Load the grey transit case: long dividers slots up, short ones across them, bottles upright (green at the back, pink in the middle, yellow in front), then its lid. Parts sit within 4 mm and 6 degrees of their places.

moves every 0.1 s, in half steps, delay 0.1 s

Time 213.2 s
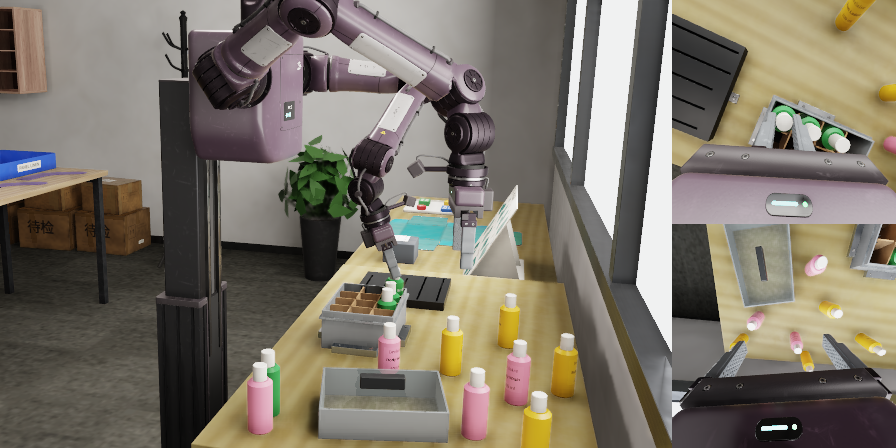C513 R557586554500600500505500600110e490480548 L538627656534594503509500400023e549515702

L497518504
L498510502
L498504502
hold
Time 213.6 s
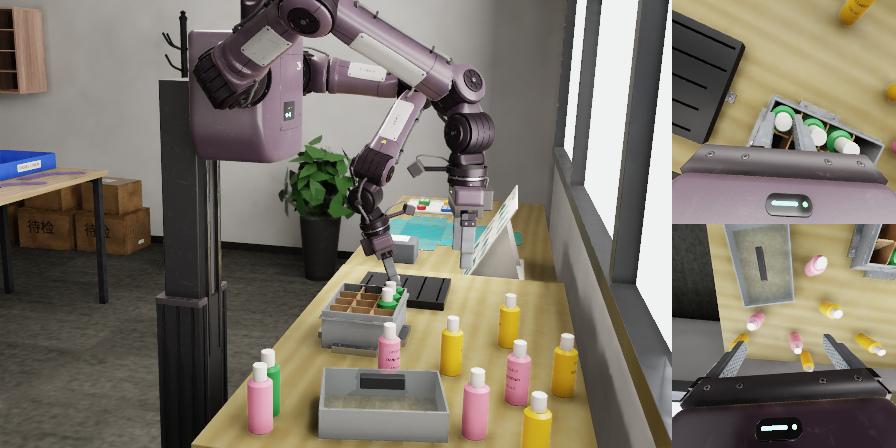C513 R557586554500600500505500600110e490480547 L538631657534594503509500400033e549519701

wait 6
L499498504
hold
hold
hold
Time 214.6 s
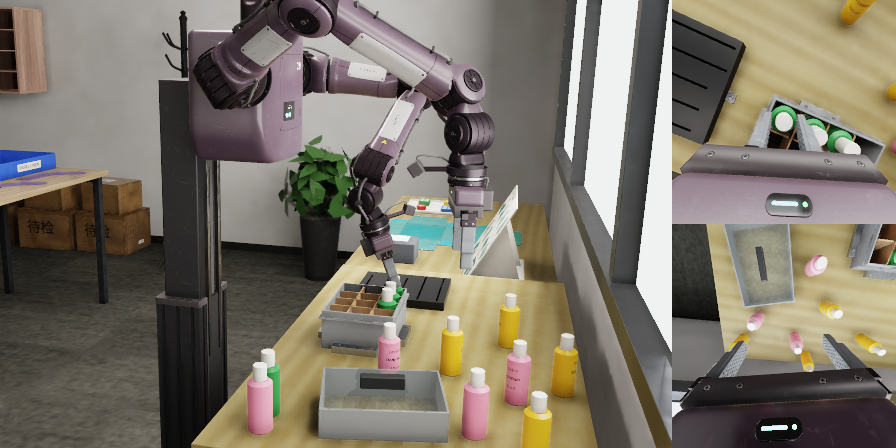C513 R557586554500600500505500600110e490480547 L538631657534594503509500400035e549519701

R484504501498498498460 L498482502
R464512498499494494460 L499460504e503470509
R442522494500492490460e448512458 L506436511e504448525
R422530490500490488500 L516424523e503440543
